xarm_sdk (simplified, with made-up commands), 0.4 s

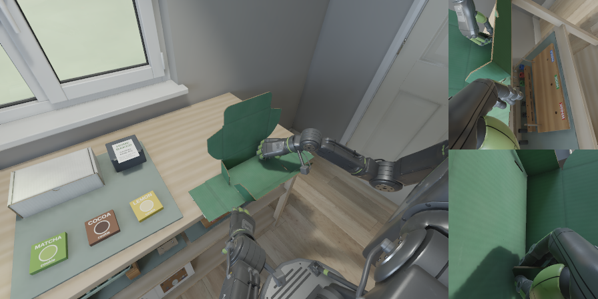R 523 -80 798, 45 -27 -85, 57 82 3, 0, tips 15 44 120, 19 56 124, 5 55 123, -12 54 120, -27 59 109. L 344 242 795, 42 16 -89, -42 91 -4, 96, tips 15 12 123, 21 -106 124, 4 -107 125, -13 -107 121, -28 -105 102. Base. Camera 133 454 1425, 58 -45 -68, -60 -80 2
right.set_servo_cartesian([523.4, -79.7, 797.6, 177.7, 31.7, 144.4])
right.set_gripper_position(0)
right.move_thumb(15.0, 44.3, 119.9)
right.move_index(18.9, 55.7, 123.8)
right.move_middle(5.0, 55.0, 122.7)
right.move_ring(-11.9, 53.8, 120.1)
right.move_little(-27.1, 59.3, 108.8)
left.set_servo_cartesian([343.7, 242.3, 795.2, -177.5, 26.4, -154.1])
left.set_gripper_position(850)
left.move_thumb(15.0, 11.8, 123.2)
left.move_index(21.3, -105.6, 124.3)
left.move_middle(4.1, -106.6, 125.2)
left.move_ring(-12.9, -107.5, 121.2)
left.move_little(-28.1, -104.6, 102.0)
base.move(0.0, 0.0, 0.0)

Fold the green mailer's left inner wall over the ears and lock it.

right.set_servo_cartesian([516.0, -79.6, 775.8, 180.1, 29.8, 145.7])
right.move_thumb(20.9, 72.7, 102.8)
right.move_index(19.7, 34.9, 113.7)
right.move_middle(5.0, 47.4, 119.1)
right.move_ring(-11.5, 50.9, 118.9)
left.set_servo_cartesian([331.5, 245.2, 785.1, -177.8, 28.9, -153.3])
left.move_thumb(14.7, 11.9, 123.2)
left.move_index(21.4, -106.5, 124.0)
left.move_middle(4.3, -106.6, 124.9)
left.move_ring(-13.5, -107.1, 121.1)
left.move_little(-27.7, -104.0, 102.0)
base.move(0.1, 0.0, 0.0)
